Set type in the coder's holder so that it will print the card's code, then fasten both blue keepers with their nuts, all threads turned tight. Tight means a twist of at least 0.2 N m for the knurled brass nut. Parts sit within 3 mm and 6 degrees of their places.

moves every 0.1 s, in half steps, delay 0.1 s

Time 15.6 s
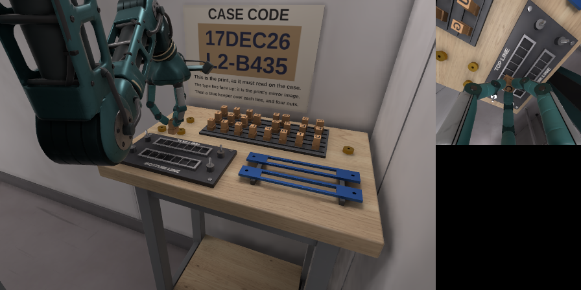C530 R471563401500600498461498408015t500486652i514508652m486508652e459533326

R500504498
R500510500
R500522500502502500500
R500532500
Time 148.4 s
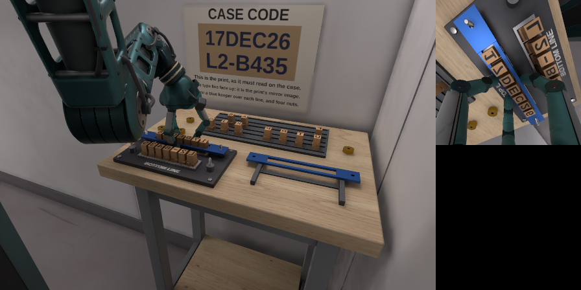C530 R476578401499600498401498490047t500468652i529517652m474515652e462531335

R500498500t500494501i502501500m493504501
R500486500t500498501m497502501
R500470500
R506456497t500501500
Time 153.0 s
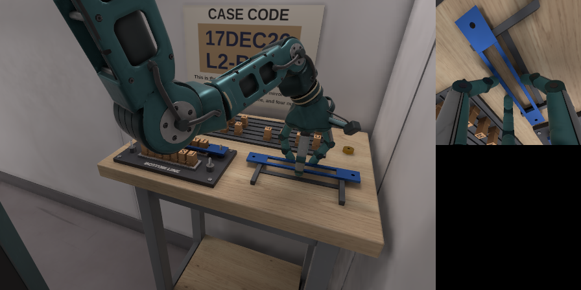C530 R546580377500600500401500486041t500472651i529517653m478513651e480530331

R498452500
R490444501
R465454506502500500500
R436472508
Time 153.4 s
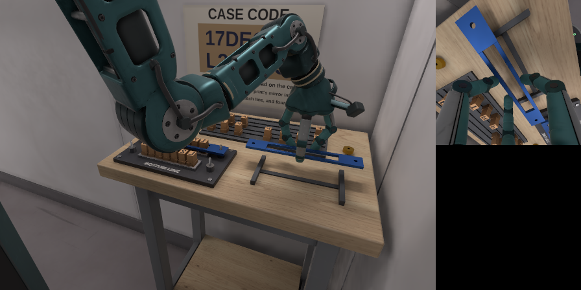C530 R543570378500600501401501486041t500472651i529517653m478513651e480530331

R414488509502500500500
R404496510502502500500
R400500509502502500500
R400500511502502498500
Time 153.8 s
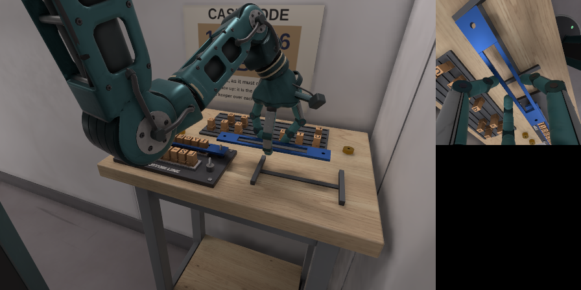C530 R523568380501600502401502487041t500473651i529517653m478513651e470533325

R400502511
R400502511502502500500
R399500513
R399500513502500502500
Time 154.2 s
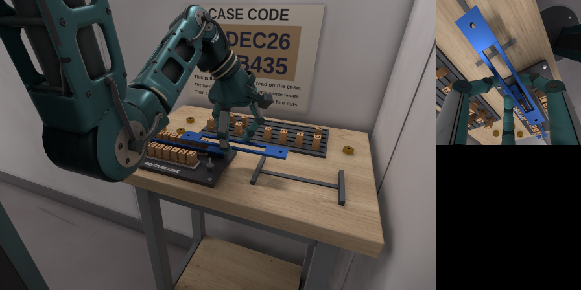C530 R502568382503600504401503488041t500473651i529517653m478513651e464533319

R400500511502500500500
R400502511502502500500
R402502511
R410500512502502502500
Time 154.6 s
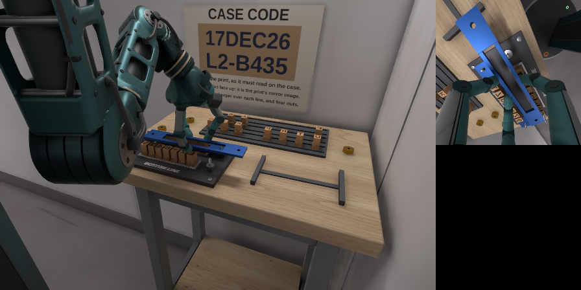C530 R481568384504600505401504489041t500473651i529517653m478513651e463533317

R432502509
R457504506502500502500
R479504503
R494502501
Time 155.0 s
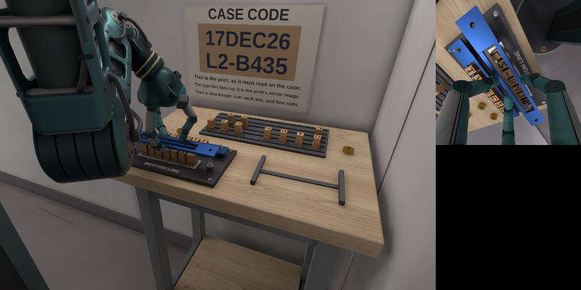C530 R470569386504600507401504490041t500473651i529517653m478513651e462533318

hold
hold
R500506500504500499500
R500510500508500497500
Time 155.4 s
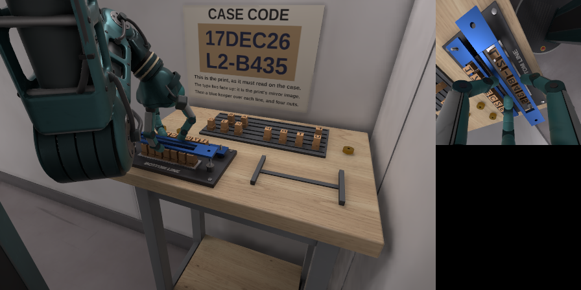C530 R470569386503600508401504490041t500473651i529517653m478513651e463533318

R500514498511500495500
R500512500511500495500
R500510502502500496500
R501504506494500501500
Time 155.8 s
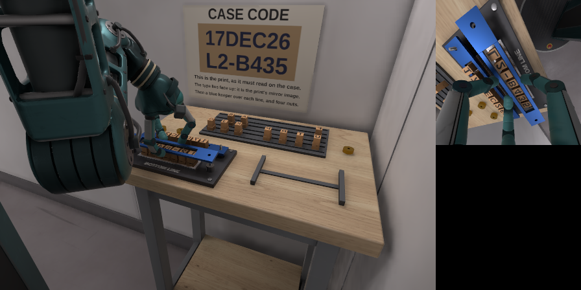C530 R470572386507599513401508490041t500473651i529517653m478513651e463533314

R503502506485500506500
R503502504478500511500
R501504504479500509500
R500504502483500508500
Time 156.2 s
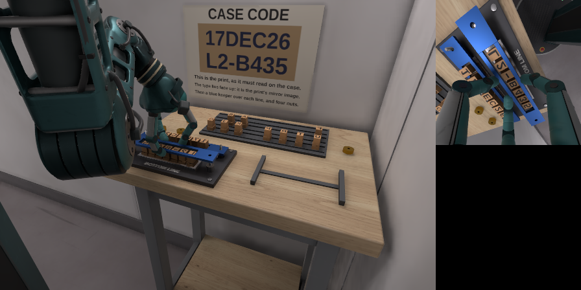C530 R471573387501600500401501489041t500473651i529517653m478513651e462533322

R500506500489500505500
R500510500
R500516498
R500518498
